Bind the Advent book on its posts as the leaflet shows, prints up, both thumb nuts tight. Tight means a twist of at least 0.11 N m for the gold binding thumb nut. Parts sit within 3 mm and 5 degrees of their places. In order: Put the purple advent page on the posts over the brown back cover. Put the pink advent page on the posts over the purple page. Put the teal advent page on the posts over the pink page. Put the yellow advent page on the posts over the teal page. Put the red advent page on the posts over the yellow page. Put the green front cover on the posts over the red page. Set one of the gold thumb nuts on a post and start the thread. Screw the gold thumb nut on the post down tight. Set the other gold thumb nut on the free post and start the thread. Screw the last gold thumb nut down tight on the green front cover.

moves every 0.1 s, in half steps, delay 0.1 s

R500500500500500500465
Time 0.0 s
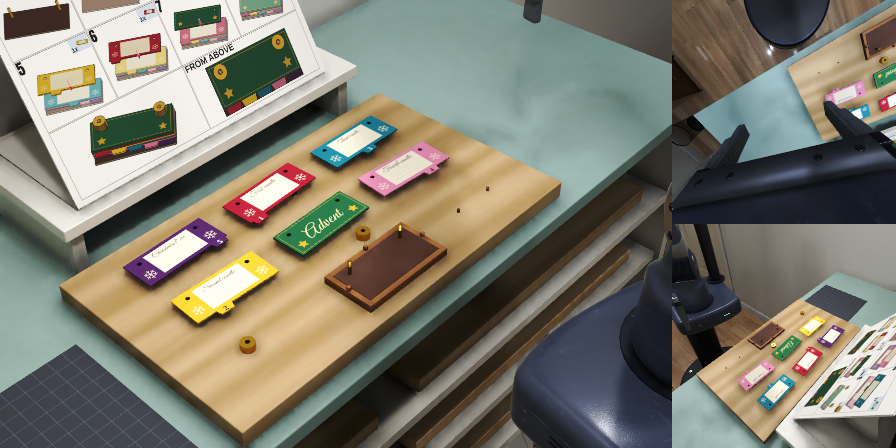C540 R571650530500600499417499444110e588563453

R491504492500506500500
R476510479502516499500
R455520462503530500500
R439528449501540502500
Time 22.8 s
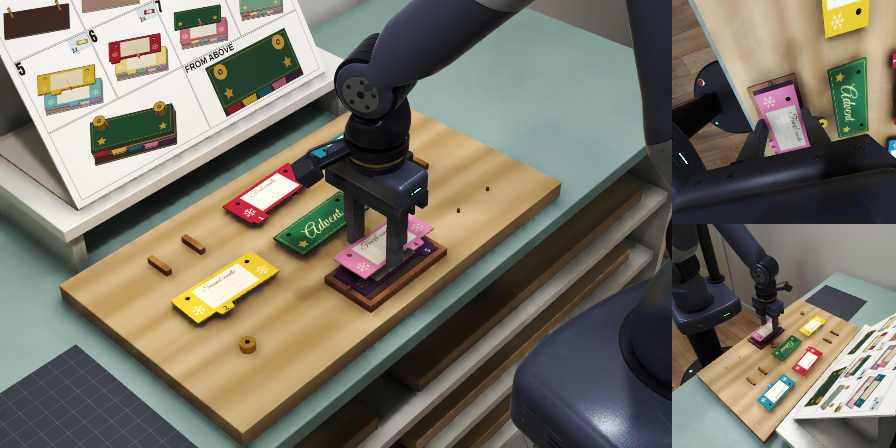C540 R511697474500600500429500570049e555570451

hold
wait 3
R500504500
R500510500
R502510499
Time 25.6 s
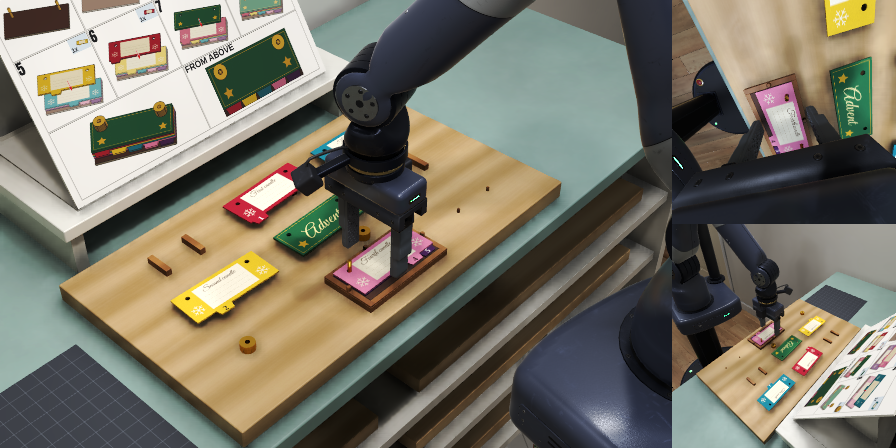C540 R511698476500600500429500570064e555571452

R502486593
R502494600
R503498604
R502500603
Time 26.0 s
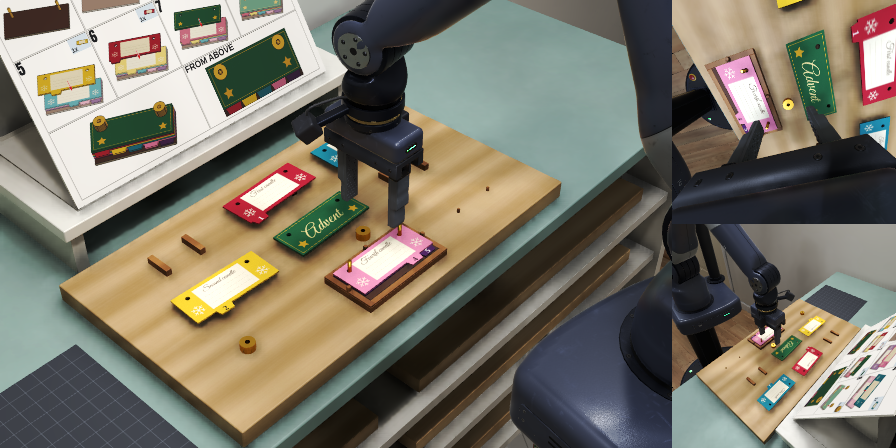C540 R511695493500600500429500570064e555573459

R502500603
R502500603
R502498600
R502498600
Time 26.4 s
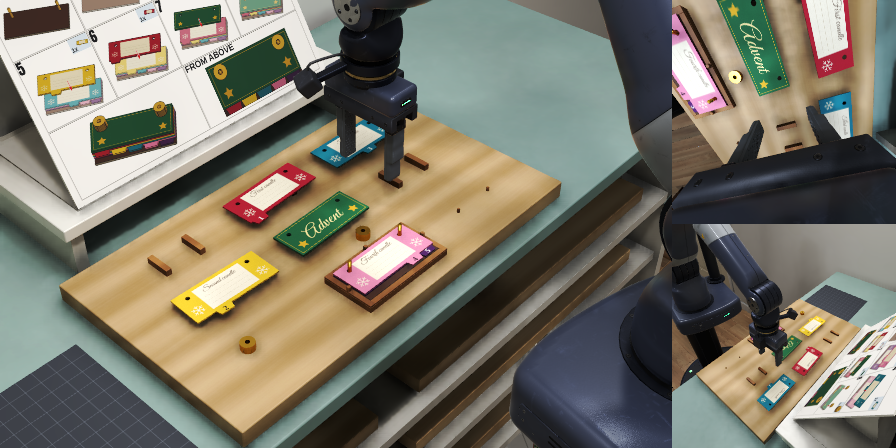C540 R511695518500600499429500570064e554581474

R503502597
R502506587
R501508566
R502508544
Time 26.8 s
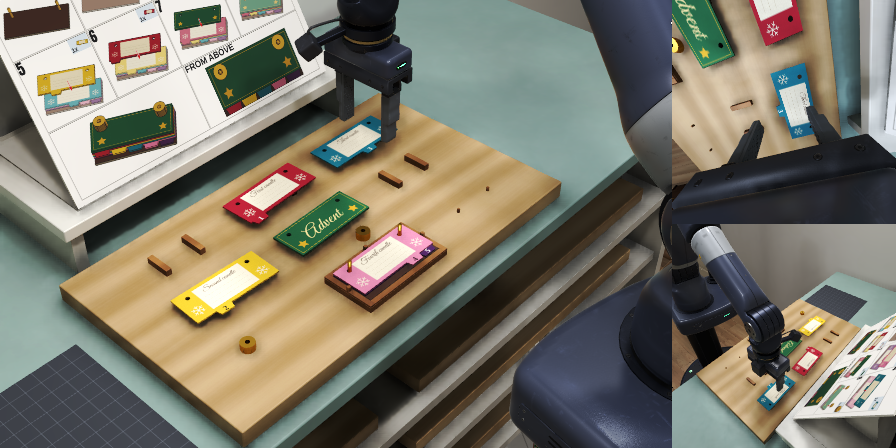C540 R511696538500600499429500570064e552589485

R502506522
hold
hold
hold
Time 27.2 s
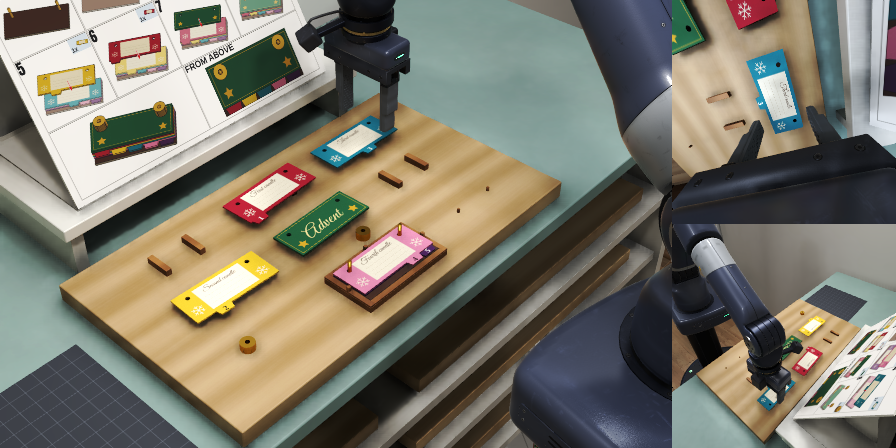C540 R511697543500600500429500570064e552591486

hold
hold
hold
R502498496
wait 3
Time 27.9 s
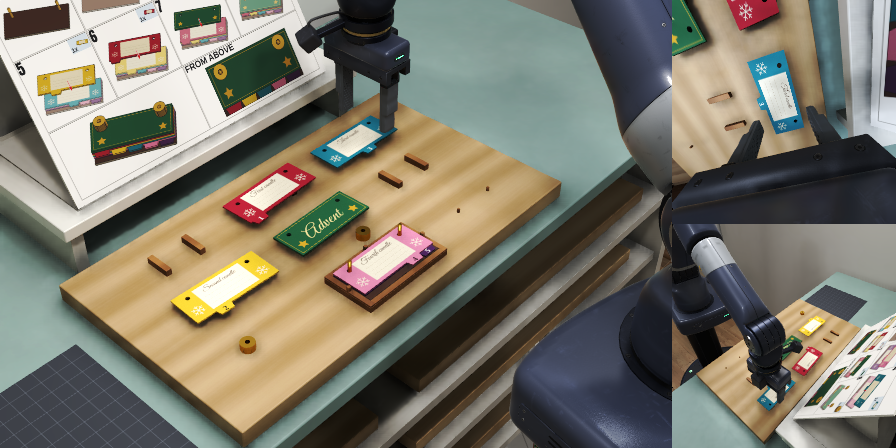C540 R511697542500600500429500570064e552591486

R500510497
R500522497
R500528497
R502524496
R502516496
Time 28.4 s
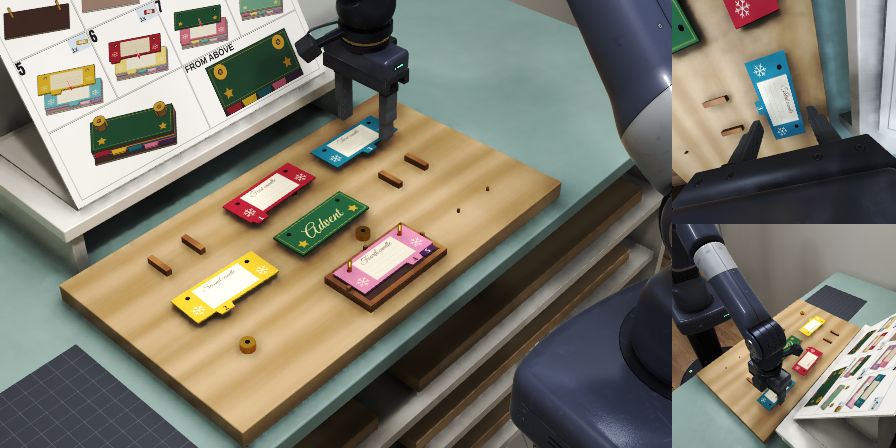C540 R510702542500600500429500570064e551593487

R502508499
hold
hold
R502498499500500500480
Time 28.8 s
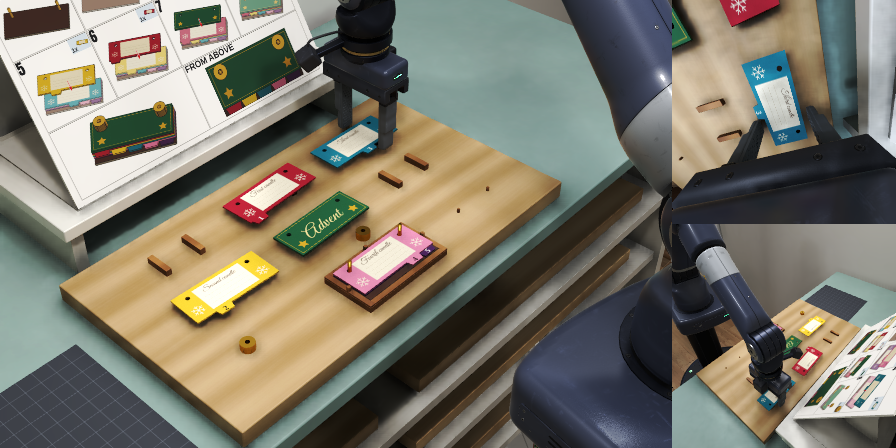C540 R510704542500600500429500570064e550594488

hold
hold
hold
hold
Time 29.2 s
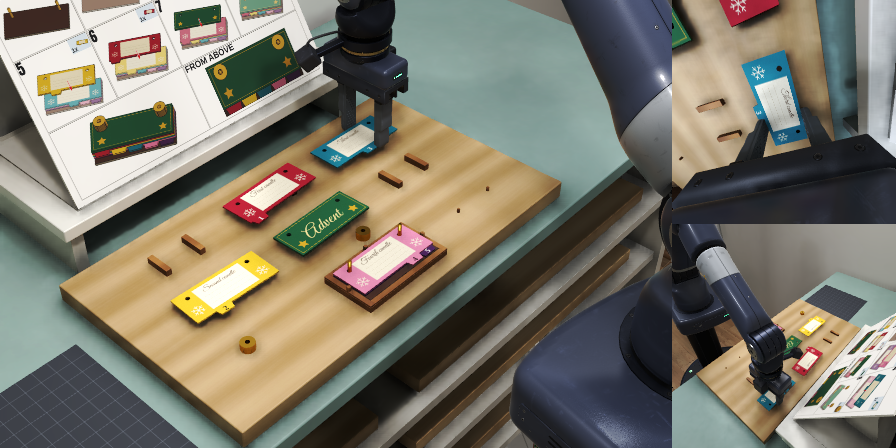C540 R510704542500600500429500570049e550594488

hold
R503476495500500500493
R503456485
R507454454
R511466423
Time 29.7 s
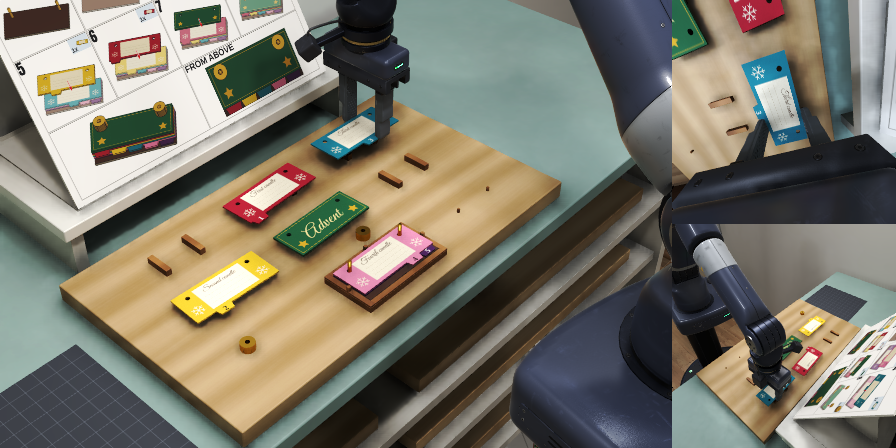C540 R511698539500600500429500570049e551591486

R512480402
R513492393
R514498392
R514498392
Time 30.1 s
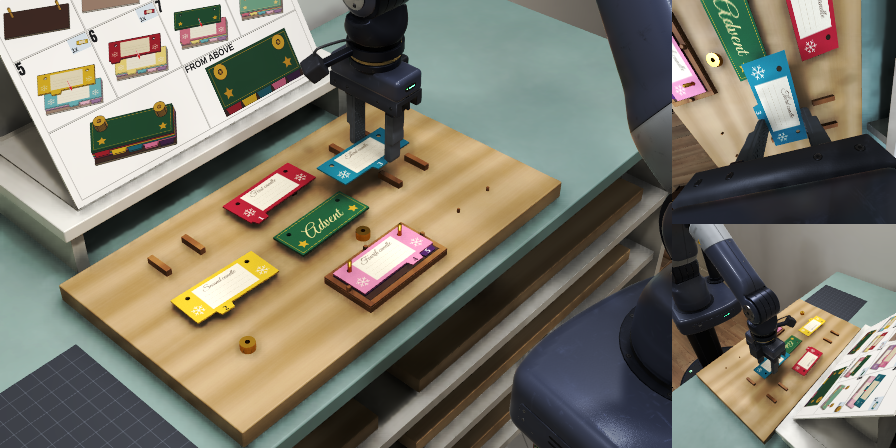C540 R514695515500600500429500570049e555578471

R513500390
R514500392
R514502398
R511504407
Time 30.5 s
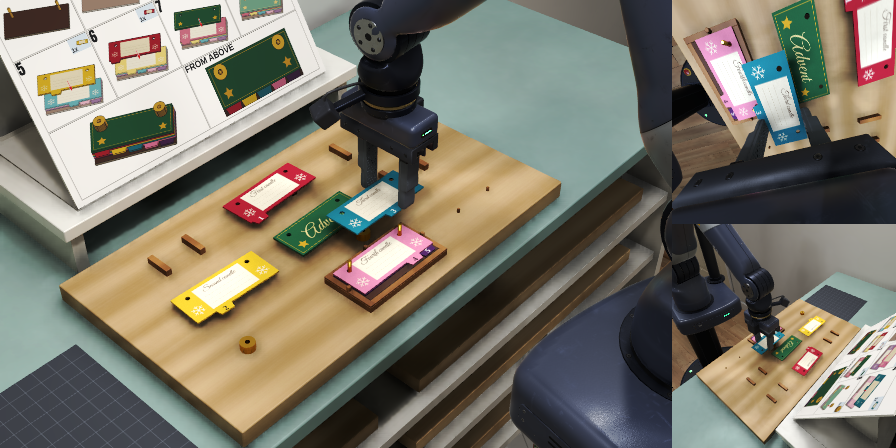C540 R517695492500600500429500570049e558571458

R510508429
R507510451
R504508476
hold
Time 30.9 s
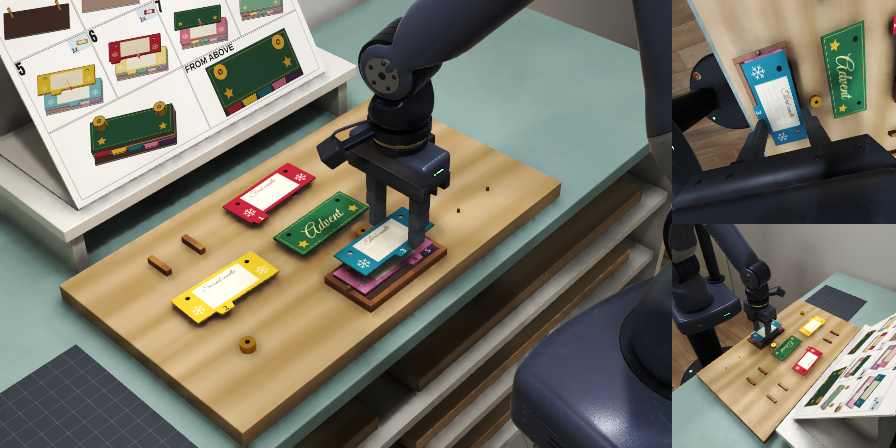C540 R518697481500600500429500570049e559570454

hold
hold
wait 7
R500502500
R499504498
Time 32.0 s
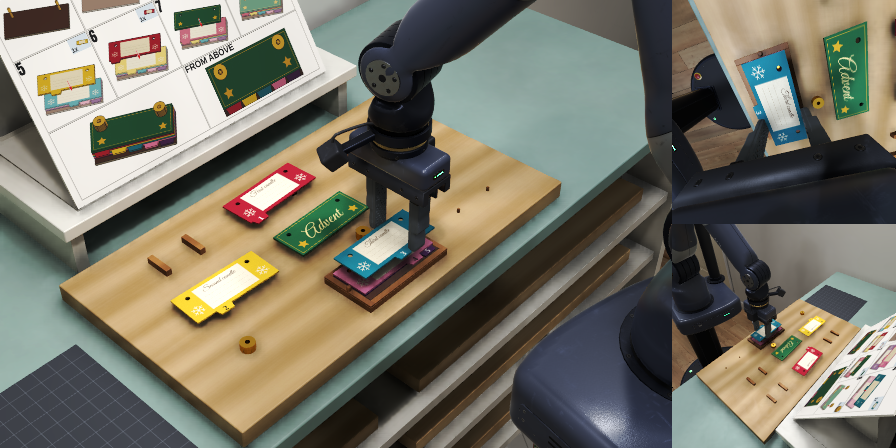C540 R518697481500600500429500570049e559570454

R500504497
R502504499
R502506499
R502508499
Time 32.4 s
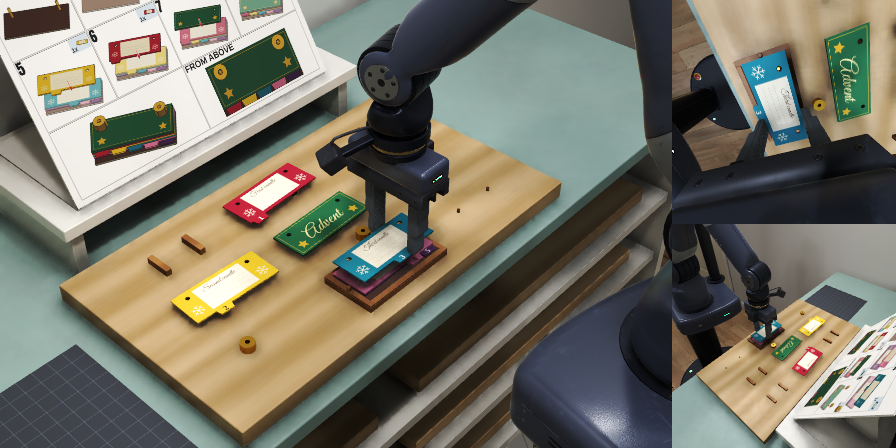C540 R518699481500600500429500570049e558570454

R503510500
R503510500
R501512502
R500510500
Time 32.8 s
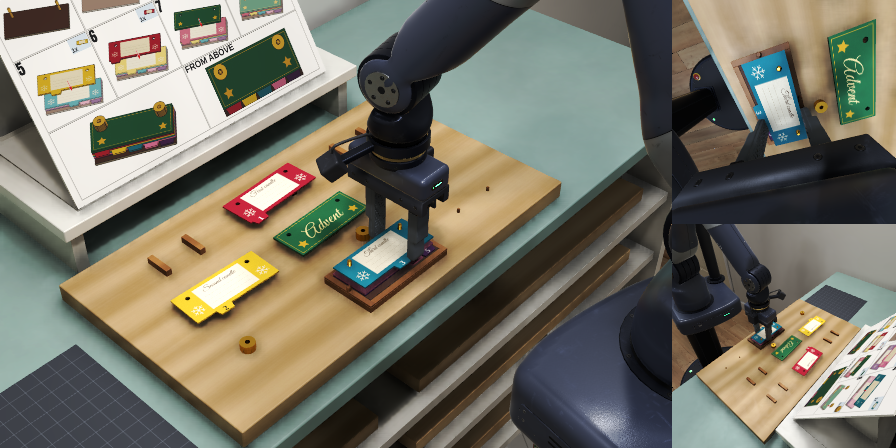C540 R518701481500600500429500570049e556571455

R502506499
R502502499
hold
hold
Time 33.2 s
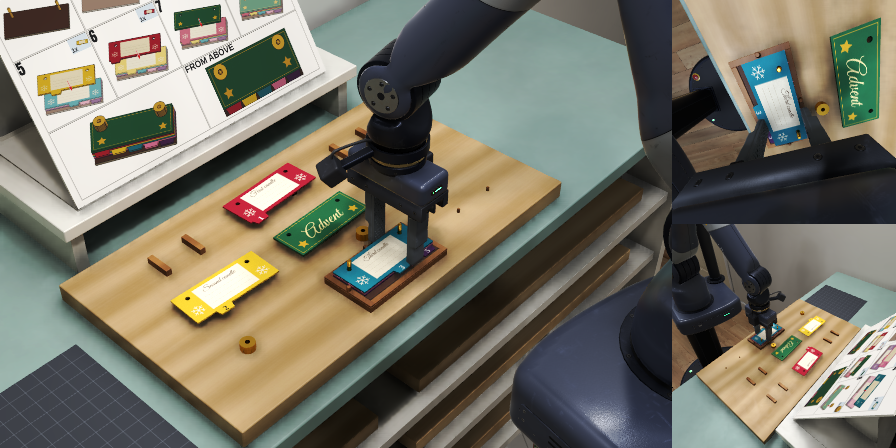C540 R518702481500600500429500570049e555572456

R503500500501500502511
hold
R503500500
hold
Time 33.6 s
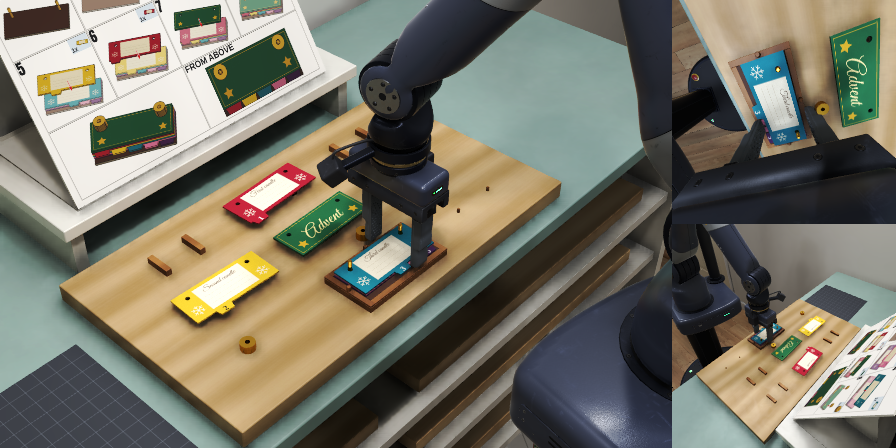C540 R518702481500600500429500570060e555572456

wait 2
R497478500500500500504
R488458497
R455462487500502500500
R421478478
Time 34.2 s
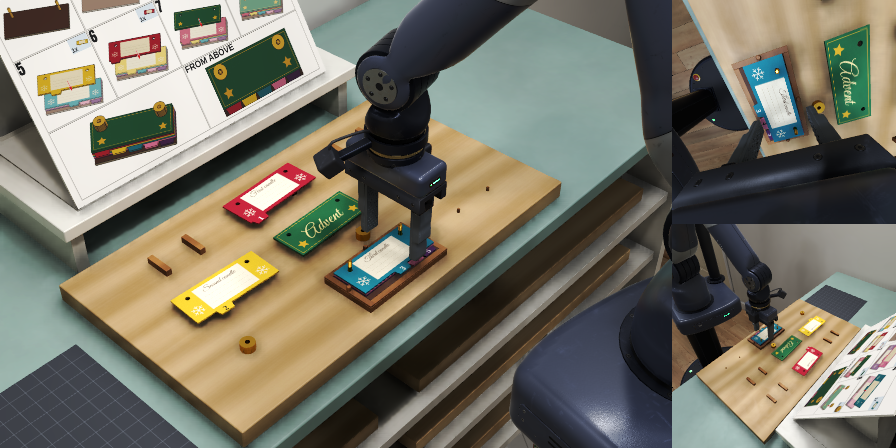C540 R516698480500600500429500570064e557570454

R402492473500502500500
R397496472
R397498472498502501500
R395500473498504501500
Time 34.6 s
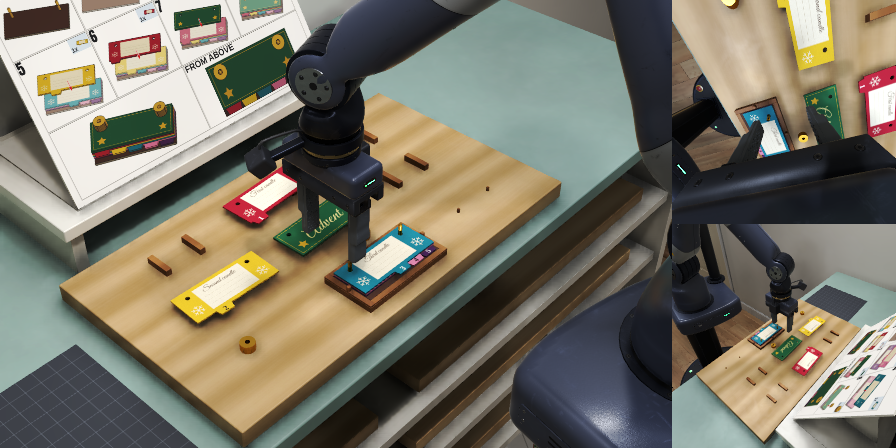C540 R494695474500600500430500571064e545576451

R401502474
R409504475
R431508483
R453510489
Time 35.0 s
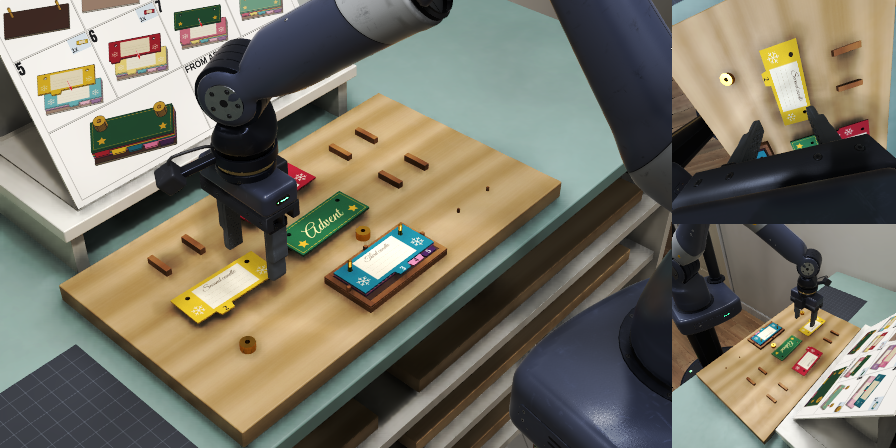C540 R475696469501600500431500572064e536582449

R478506494
R495502497
hold
hold
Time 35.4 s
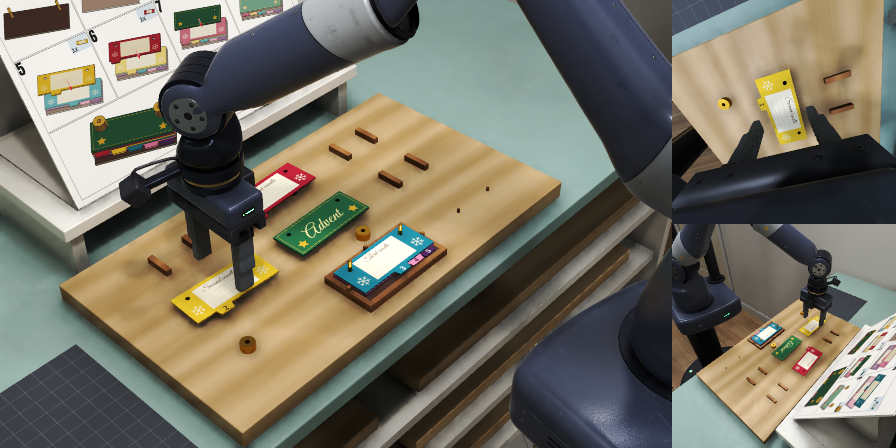C540 R468698467500600500431500572064e531586449

hold
hold
R503510500
R501522502
R501528502
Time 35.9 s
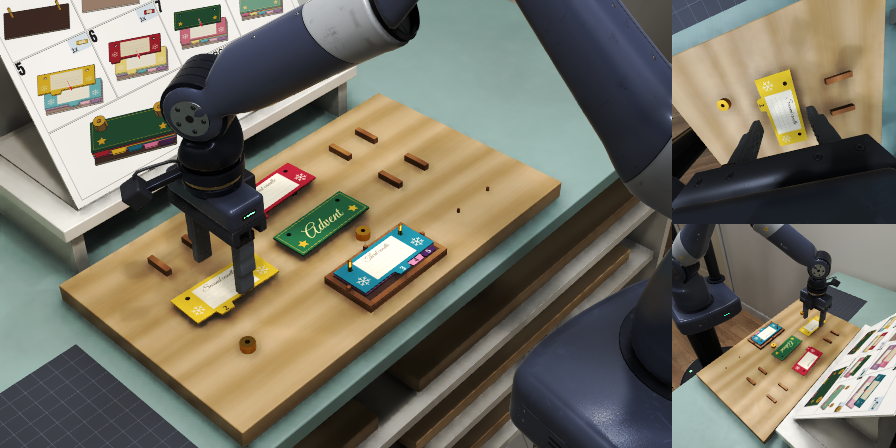C540 R468699467500600500431500572064e531586449

R501524502
R503516500
R503508500
hold
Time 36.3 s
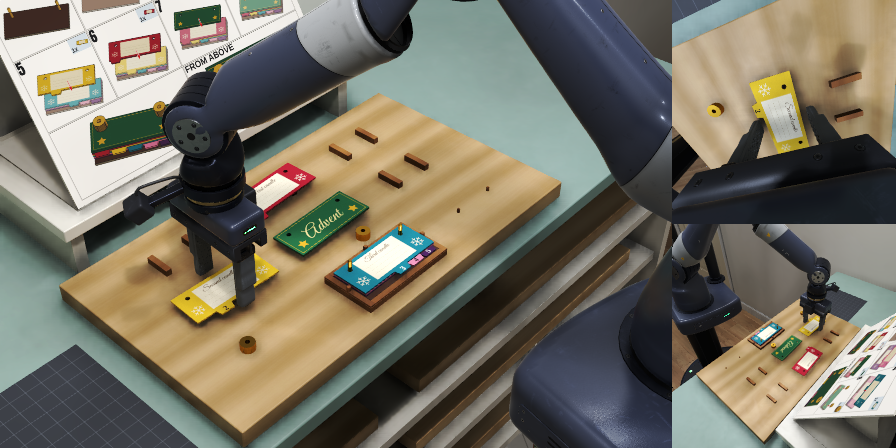C540 R468704468500600500431500572064e529589450

hold
R502498499500500500480
hold
hold
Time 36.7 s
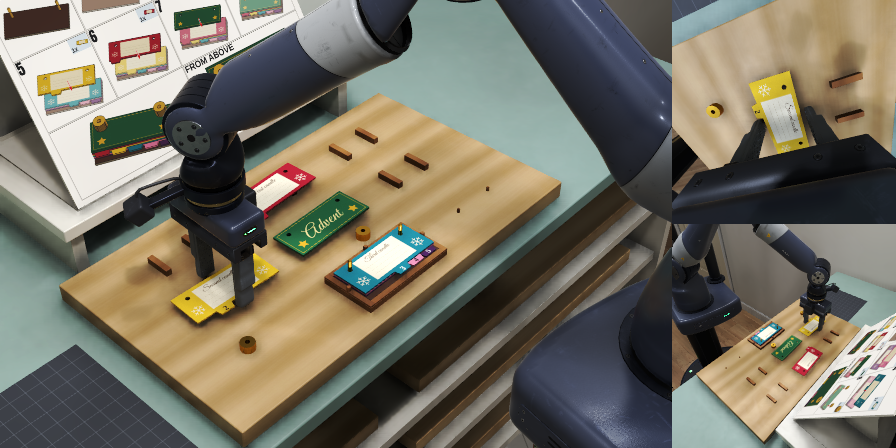C540 R468704468500600500431500572055e529589450

hold
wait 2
R506478501500500500493
R515458503
R545454508
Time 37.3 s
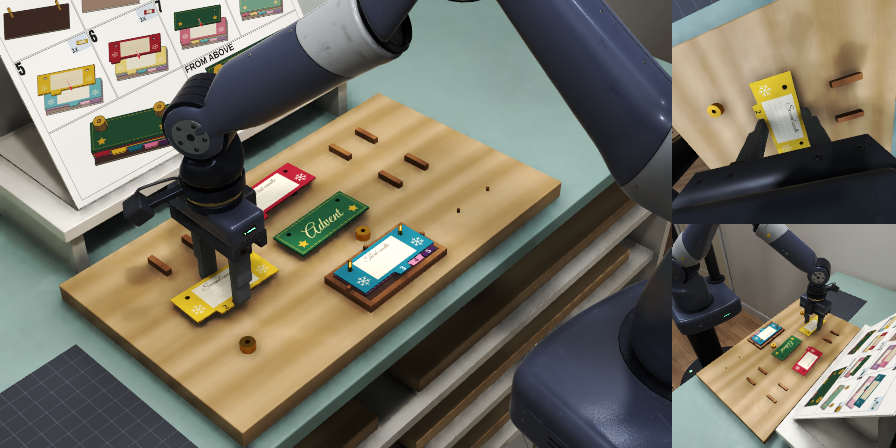C540 R468703468500600500431500572049e529588450

R574464513
R593478518500498500504
R602492519
R604498520500498500500
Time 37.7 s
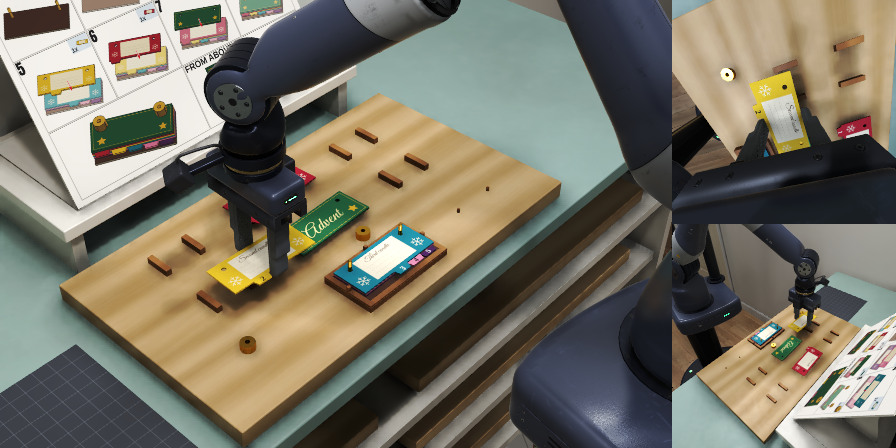C540 R482695471500600500430500572049e540579450

R604500520500496500500
R599502519
R590506518
R567508514
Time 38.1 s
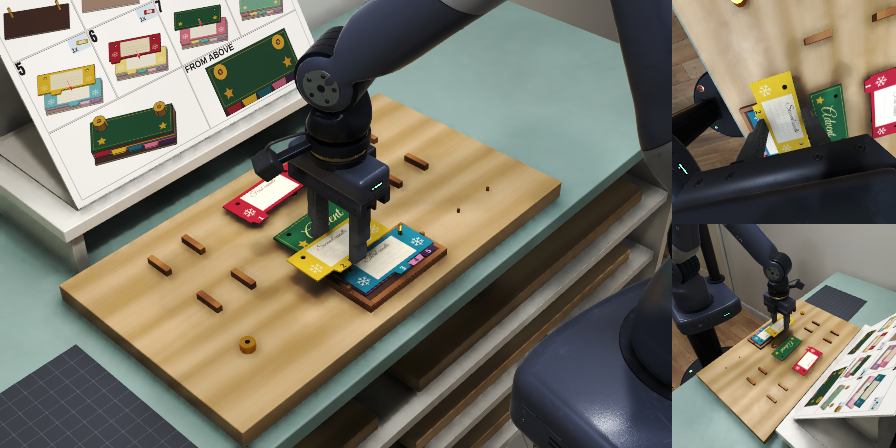C540 R506696475499600500429500570049e555571451

R547510509
R524506504502498499500
hold
hold
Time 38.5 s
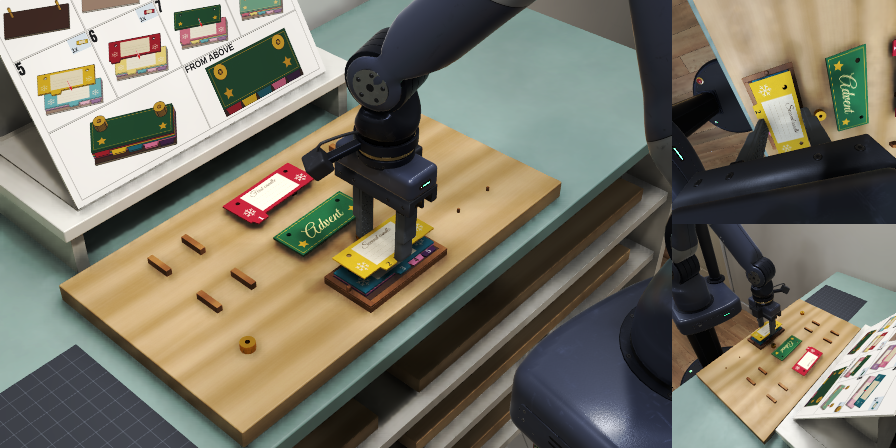C540 R514697477500600500429500570049e557570452

hold
hold
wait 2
R503504500
R503510498
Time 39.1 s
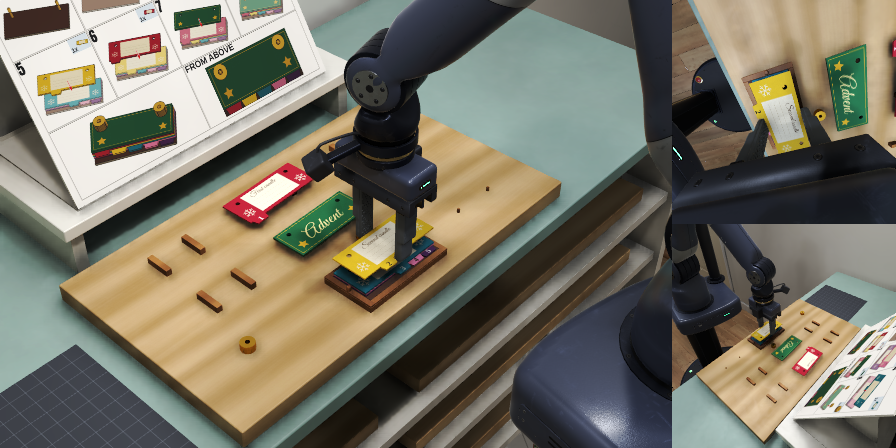C540 R514697477500600500429500570049e557570452

R502510499
R502510499
R503512500
R503514500
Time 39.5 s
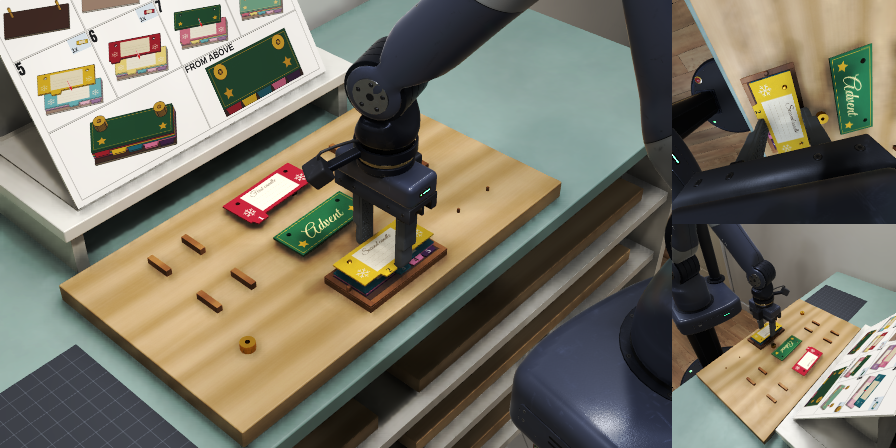C540 R514700477500600500429500570049e555571453

R501510502
hold
hold
hold
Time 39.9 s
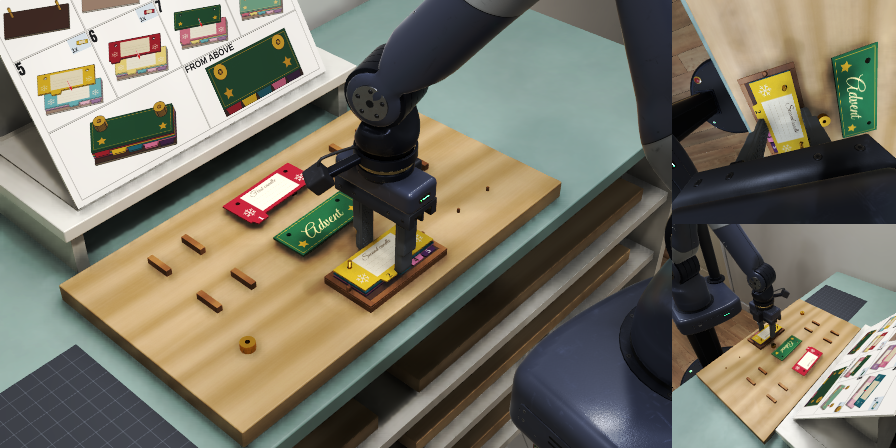C540 R514702477500600500429500570049e554572454

R502500499500500500511
hold
hold
hold
R503500500
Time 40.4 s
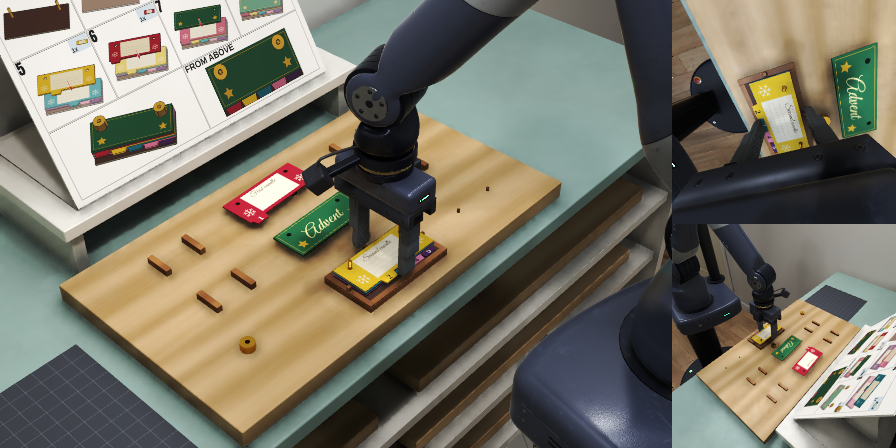C540 R514702477500600500429500570060e553572454

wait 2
R500478503500500500504
R493460511
R468464533
R445480556500498500500
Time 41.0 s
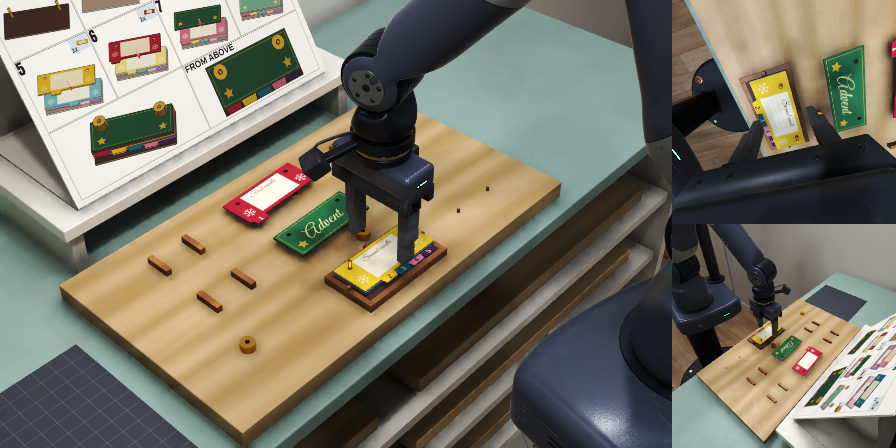C540 R512697478500600500429500570064e556571453

R430492570500496500500
R428498574500496500500
R427500575500496500500
R428500574
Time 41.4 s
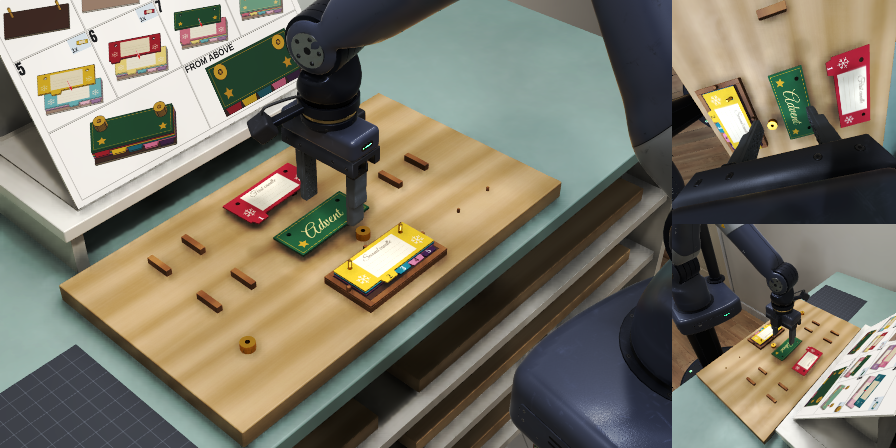C540 R497695493501600500427501568064e549576459

R430502570501498502500
R438504564501498502500
R453508550
R468510533501498502500
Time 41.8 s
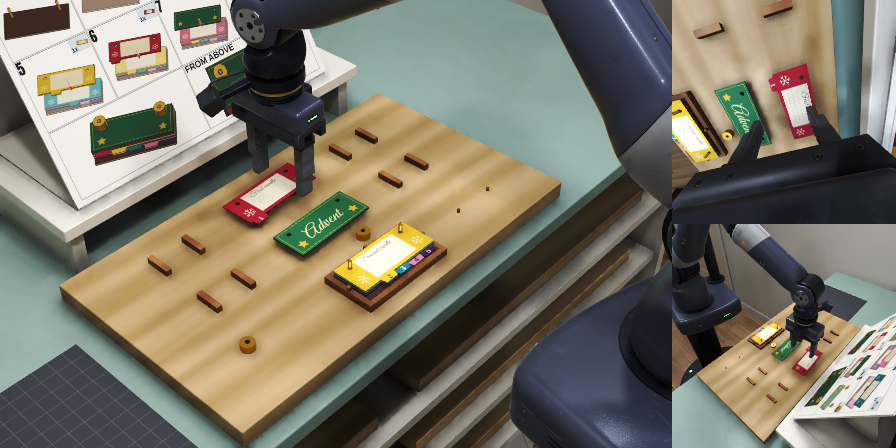C540 R481697509501600500426501567064e538589469

R485506517
hold
hold
hold
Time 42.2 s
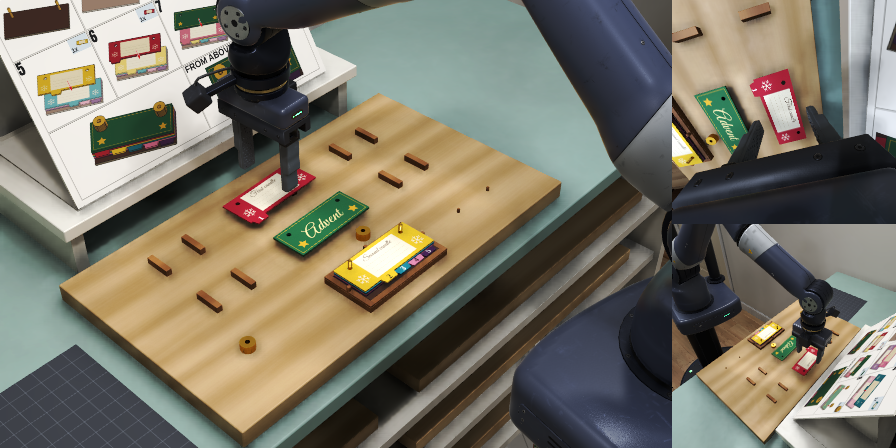C540 R479698511500600500425500566064e536591471

R502498499
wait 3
R502512499
R502524499
R503526500
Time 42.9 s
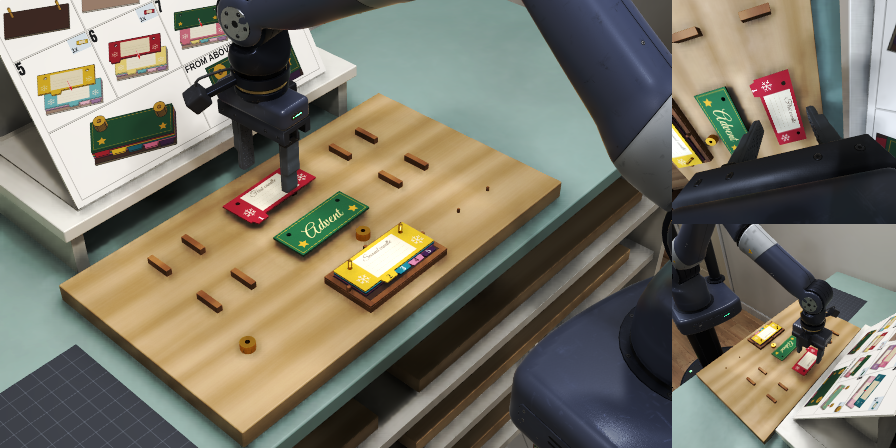C540 R479698511500600500425500566064e536592471

R503522500
R504516499
R502508499
hold
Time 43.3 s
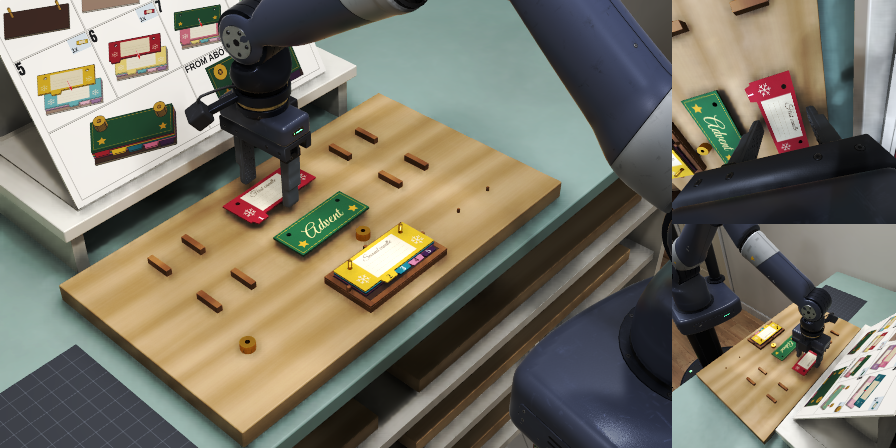C540 R479704511500600500425500566064e534594472

hold
R503498500500500500480
hold
hold
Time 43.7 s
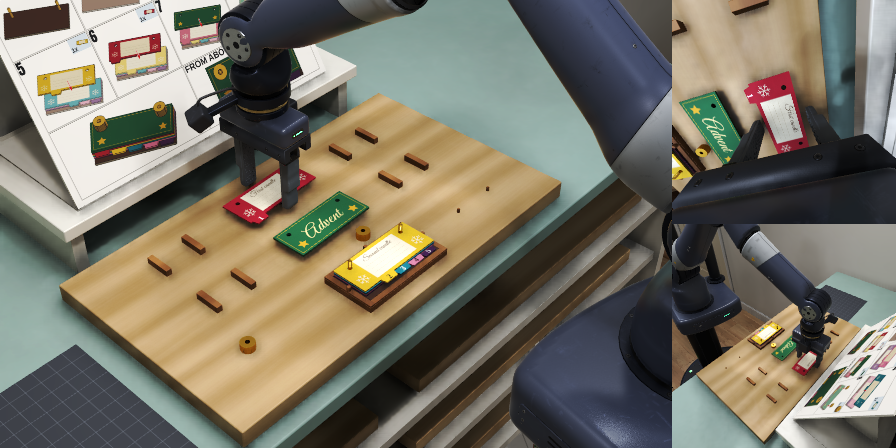C540 R479704511500600500425500566053e534594472

hold
hold
R502498499500500500493
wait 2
R504498499500500500504
R504494499
R505476496
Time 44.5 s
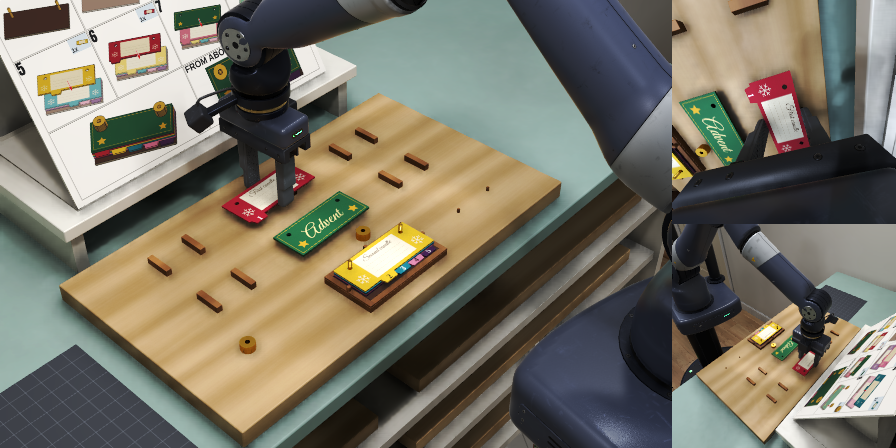C540 R479704511500600500425500566049e534594472

R510458490
R534456468501502502500
R558466447
R572480430500504500500
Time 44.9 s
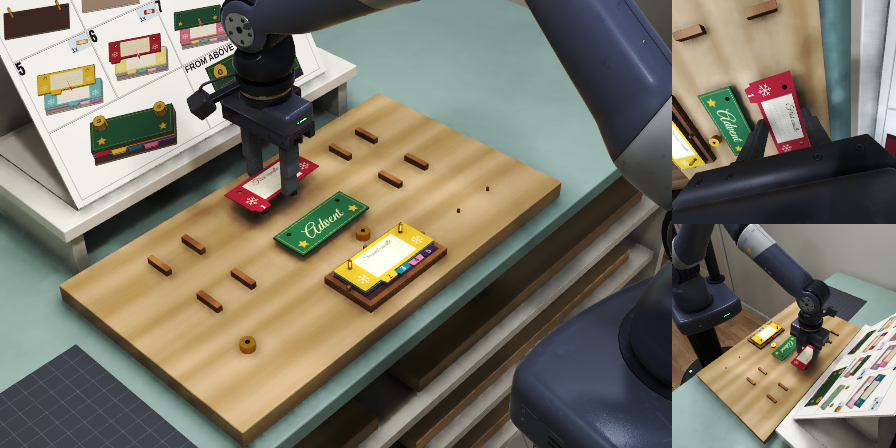C540 R482698508500600500426500567049e538589469

R576492425
R579498423499504498500
R579498425
R577502427497504500500
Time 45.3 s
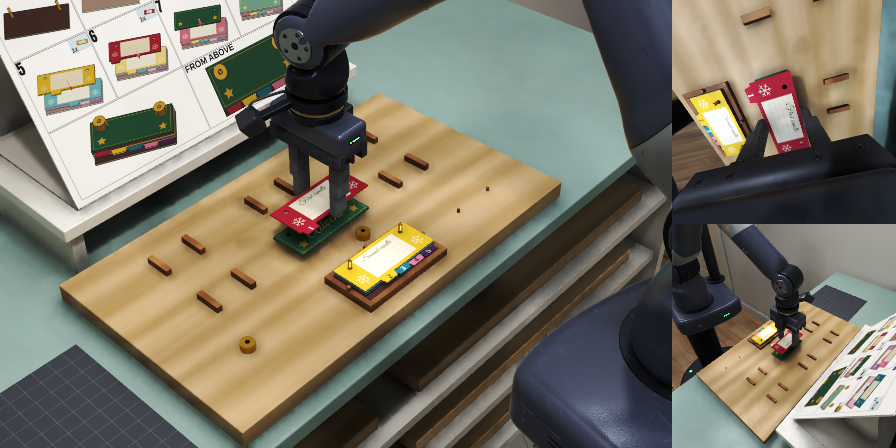C540 R498695493500600501427499569049e548577460

R569504436
R553508451500502500500
R534510466
R519508482
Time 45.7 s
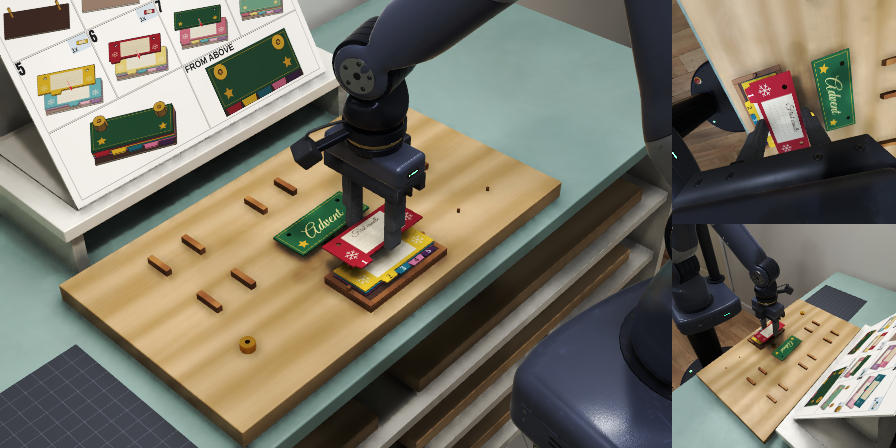C540 R512696479500600500429500570049e556571453

hold
hold
hold
hold
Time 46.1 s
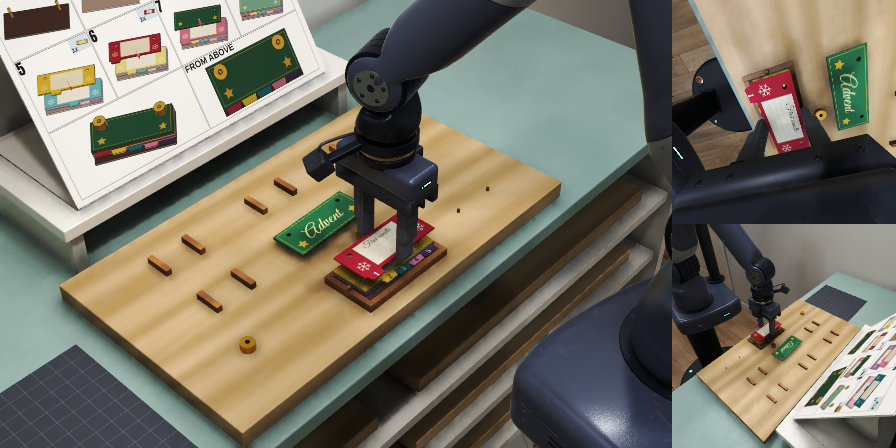C540 R514697477500600500429500570049e557570452

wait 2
R502504499
R502510499
R502512499
R502510499
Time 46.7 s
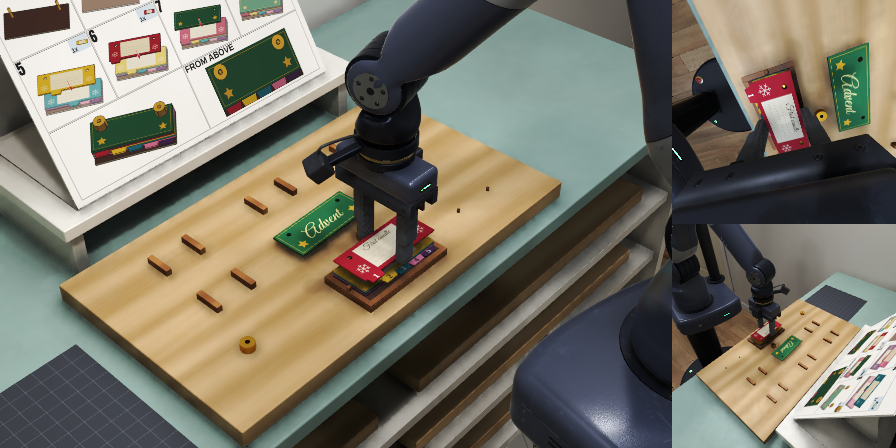C540 R514699477500600500429500570049e555571453

R502508499
R503510500
R501508502
hold
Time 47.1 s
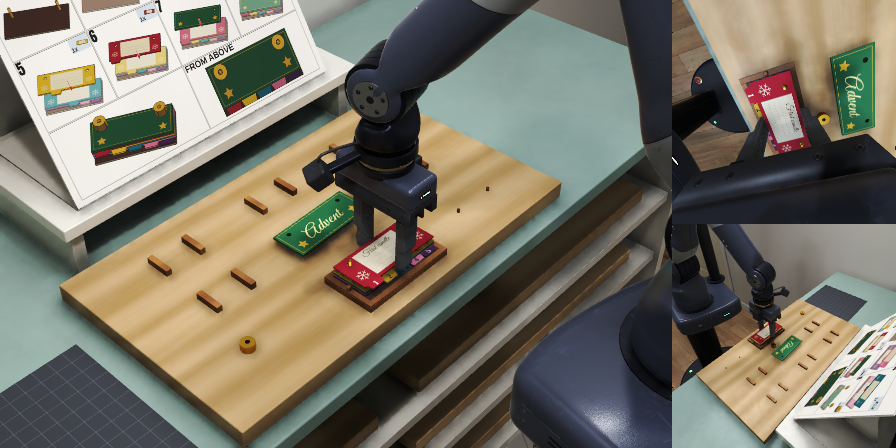C540 R514701477500600500429500570049e554572454

hold
hold
R503500500500500500511
hold
